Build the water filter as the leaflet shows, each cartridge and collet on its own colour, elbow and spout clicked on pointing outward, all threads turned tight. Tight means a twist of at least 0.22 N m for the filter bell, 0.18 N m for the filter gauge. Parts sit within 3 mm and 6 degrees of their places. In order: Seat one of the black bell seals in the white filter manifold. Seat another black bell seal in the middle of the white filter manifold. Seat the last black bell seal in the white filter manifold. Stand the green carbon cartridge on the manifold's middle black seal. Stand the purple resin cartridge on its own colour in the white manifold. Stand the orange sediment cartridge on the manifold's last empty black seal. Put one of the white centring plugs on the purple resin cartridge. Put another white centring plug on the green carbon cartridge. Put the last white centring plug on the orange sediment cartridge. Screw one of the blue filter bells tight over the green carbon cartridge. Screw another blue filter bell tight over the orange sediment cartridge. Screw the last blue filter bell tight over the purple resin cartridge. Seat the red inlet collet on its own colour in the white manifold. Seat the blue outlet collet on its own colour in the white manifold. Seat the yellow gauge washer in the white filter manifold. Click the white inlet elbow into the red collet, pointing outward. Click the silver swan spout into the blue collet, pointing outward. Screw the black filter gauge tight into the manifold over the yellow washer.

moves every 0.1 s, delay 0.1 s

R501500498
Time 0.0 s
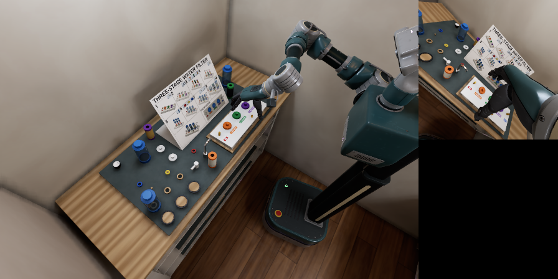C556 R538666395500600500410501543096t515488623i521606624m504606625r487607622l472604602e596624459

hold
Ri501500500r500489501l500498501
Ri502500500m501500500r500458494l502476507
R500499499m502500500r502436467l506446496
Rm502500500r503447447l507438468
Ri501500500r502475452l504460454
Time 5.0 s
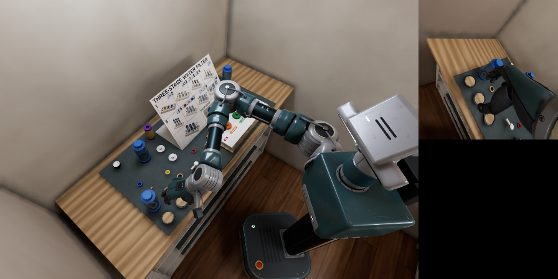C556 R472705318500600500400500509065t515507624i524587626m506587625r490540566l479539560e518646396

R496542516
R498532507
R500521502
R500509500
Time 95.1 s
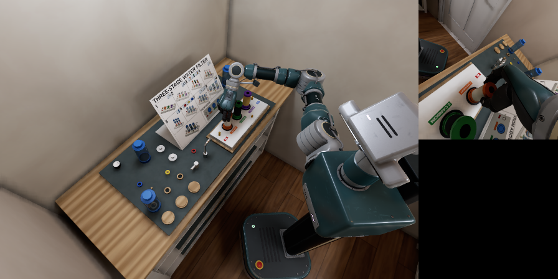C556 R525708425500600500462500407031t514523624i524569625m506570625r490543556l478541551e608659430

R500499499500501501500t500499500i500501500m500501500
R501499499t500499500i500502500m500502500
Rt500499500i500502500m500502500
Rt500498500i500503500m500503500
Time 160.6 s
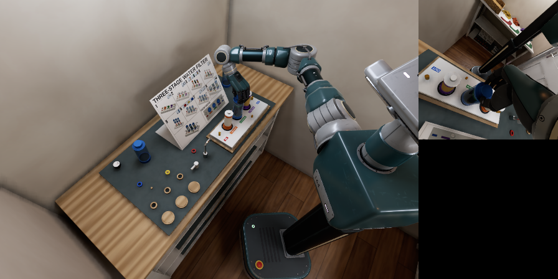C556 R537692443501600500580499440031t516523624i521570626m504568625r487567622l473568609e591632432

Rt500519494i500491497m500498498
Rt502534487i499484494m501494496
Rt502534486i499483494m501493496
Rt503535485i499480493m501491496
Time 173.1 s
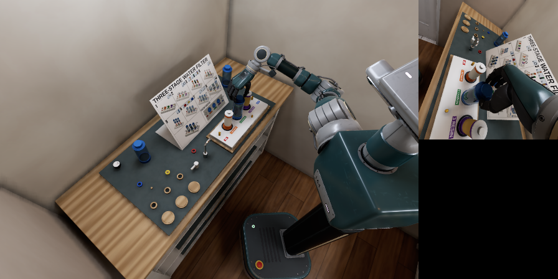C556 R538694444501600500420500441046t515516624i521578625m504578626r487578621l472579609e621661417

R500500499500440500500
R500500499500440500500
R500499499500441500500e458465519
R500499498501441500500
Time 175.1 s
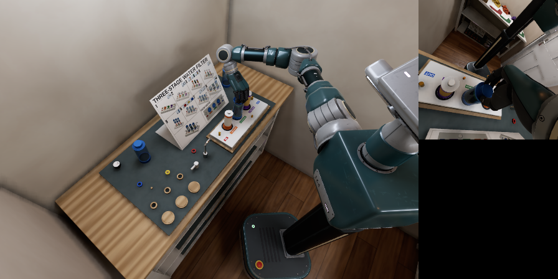C556 R538693444501600500558500418029t515526624i522569626m504570625r487564621l472566609e593635432

R500500498500557501500t503520494i499486496m500497499
R500500498500557501500t503521494i498485496e538527486
R500501499500557501500t503522493m500496499
R500500499500556501500t503523493i498484496
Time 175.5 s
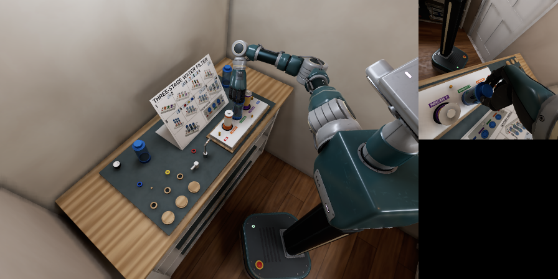C556 R538694444501600500485500401028t516526624i522569626m504570624r487564621l472566609e606646428

R500500499500556500500t503524492e535538472
R499501499500556500500t503525492i499483495m501496499
R499501499500556500500t504526492i499481495m501495499
R500501500501555500500t503527491e528523470
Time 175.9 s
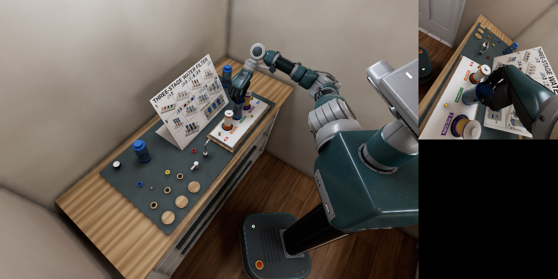C556 R538694443501600499421500439028t516526624i521569626m504570624r487564621l472566609e621659417

R500501500501555499500e519527470
R499501500500555499500t503528490i499479494m500494498
R499501500500553500500t503529489i498478493m500493497
R499501501500544500500
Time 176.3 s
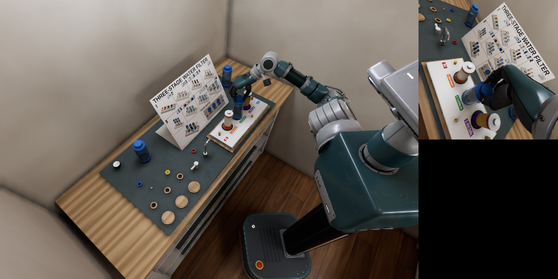C556 R538694443501600500400501510028t517527624i522570626m504570625r487564621l472566609e630669406

R499501501501536499500t504531488i498477493
R500501501500532499500t503532487i499477492
R500501501500531499500t503534486
R500501501500531499500
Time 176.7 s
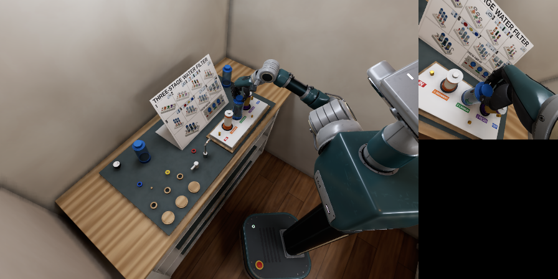C556 R537694443500600500420500560027t518527624i521569626m504569624r487564621l472566609e630673402

R500501501500530498500t503536485i498476492m501493498
R500501501500530499500e483505507
R500501501500531499500t503537483i499475491
R501501501500531499500t503539483i499474491m500492498e479502511
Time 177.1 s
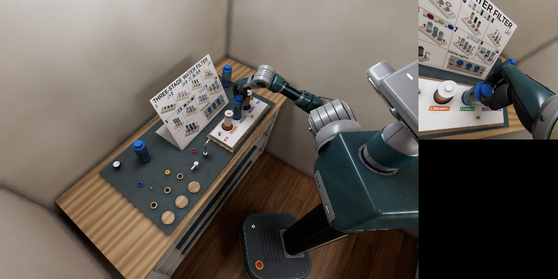C556 R537694443499600500450500587027t518527625i521569626m504569624r487564621l472566609e625677402

R501501501499531498500t503539482
R501501501499530498500
R501501501499530498500
R502501501500528499500e477497512
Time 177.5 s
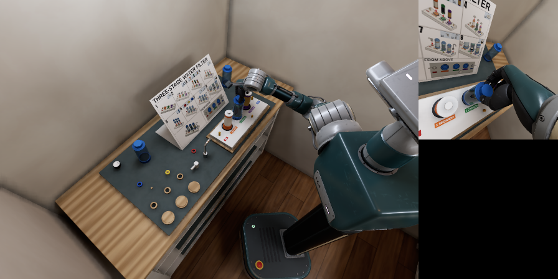C556 R537694443499600500490500600027t517527624i521569626m503569624r487564621l472566609e616679406

R502501501499526499500e492467531
R503501501499527499500e501431549
R504501501499529498500t508540482m501491497e495415552
R504501500499526498500e488432537
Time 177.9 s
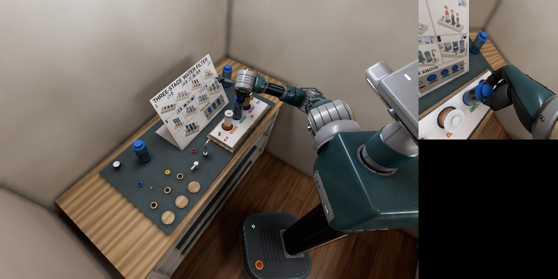C556 R536694443498600501526500597027t512526624i521568626m504569625r487564621l472566609e611667417

R504501499499519498500t512541481i499476491m501490496e487457521
R501499498500498500500e501504498
R502499498t517540482e506516492
hold
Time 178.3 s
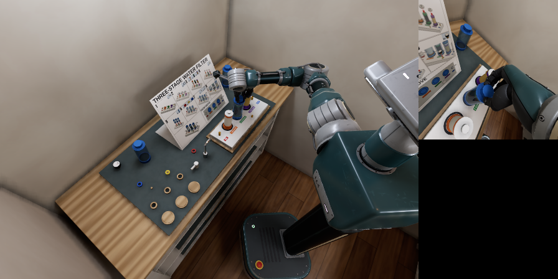C556 R536694444499600501546499589026t508527624i523567626m505571625r487564621l472566609e608650426

R502499500500501499500
R501499500t515540481m499489496
hold
R501499500500503499500e497495503
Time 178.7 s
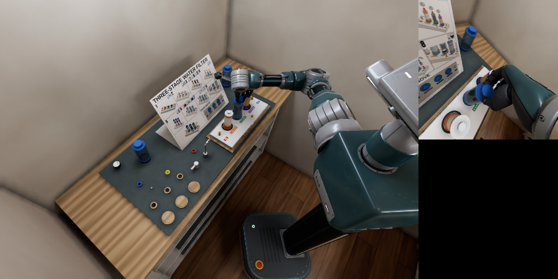C556 R536694443498600501541499591027t511527624i523567626m505570624r487564621l472566609e610653424

R501499499500506499500t517540481e495491505
R502499499500507499500
hold
Rt518540480i496475490
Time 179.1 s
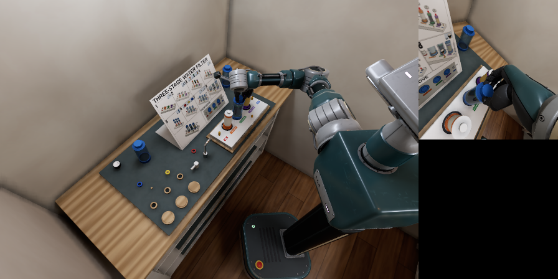C556 R536694443499600502546499589026t511527624i524567626m504570624r487564621l472566609e608651425

hold
hold
R501499499500502500500t512526491i498484495m500493498e499496502
R501498499500503500500t502504500i501497500m500499500e498494503
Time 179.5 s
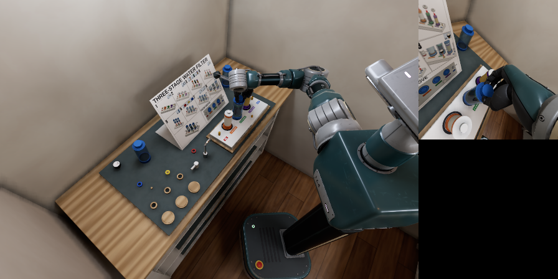C556 R536694443499600502546499589027t512527624i522568626m503570624r487564621l472566609e608651425

Rt500499500i501500500m500501500r500501500l500501500e498494503
Rt500499500i501501500m500501500r500502500l500502500
R501499499t501499500i500502500m500502500r500503500l500503500
Rt501499500i500502500m500503500r500503500l500504500
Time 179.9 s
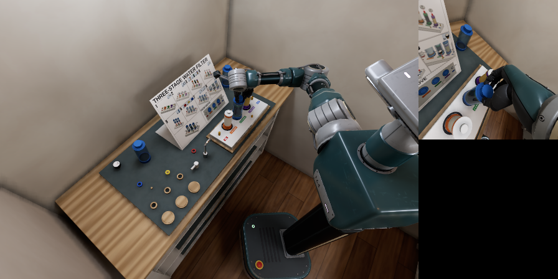C556 R536694444499600502548499588031t510524624i523570626m503572625r487565621l472567609e607649426

Rt502491499i499507499m500508500r500510500l500510500
Rt504489499i499508499m501509500r500511500l500511500
R501498499t504492500i498506500m501506501
R501491499t502498500i499502500m501501500e501490503
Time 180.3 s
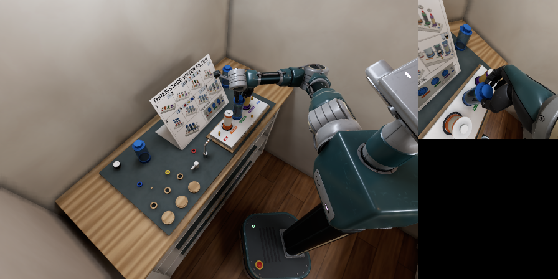C556 R536693444499600502549499587044t512518624i523575625m503579625r487574622l472576609e607649426

R499483499t501497500i499504500m500502500r500505500l500505500e498481506
R493474499500500500500t500492500i500509500m500508500r500510500l500510500e492470510
R483472498m500507500l501508500e481469511
R467481497i500506500e467471512
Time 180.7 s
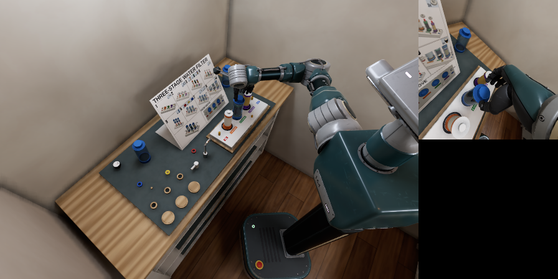C556 R536688444499600502549499587055t515512624i521581625m504583625r487581622l472584610e606643428

R456492497m500501500l501501500e456477510
R454498498e455478507
R462498499
R474498498
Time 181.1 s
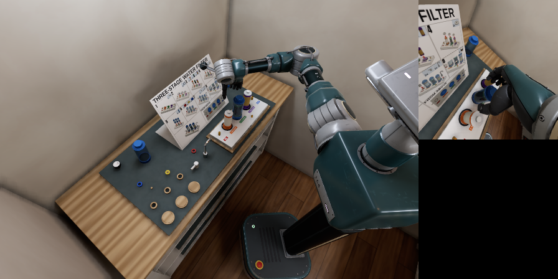C556 R520683443499600501549499587066t515506624i521587625m504587625r487587622l473589609e590632432

R486499498
R495499498
hold
hold
